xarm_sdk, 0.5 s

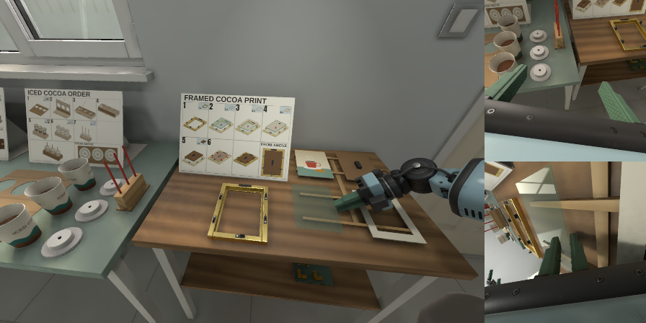R 487 -444 26, 35 68 -64, -30 -57 -77, 15. L 473 328 238, 67 -48 -56, -67 -72 -18, 110. Base. Camera 225 -30 473, 76 -28 -58, -35 -94 0
right.set_servo_cartesian([486.7, -444.0, 26.5, -130.1, 0.4, -27.2])
right.set_gripper_position(116)
left.set_servo_cartesian([472.7, 328.0, 237.9, -161.8, -53.9, -57.5])
left.set_gripper_position(850)
base.move(0.0, 0.0, 0.0)

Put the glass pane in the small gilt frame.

right.set_servo_cartesian([487.2, -442.4, 21.3, -130.1, 0.4, -27.2])
base.move(-0.1, -0.1, 0.0)
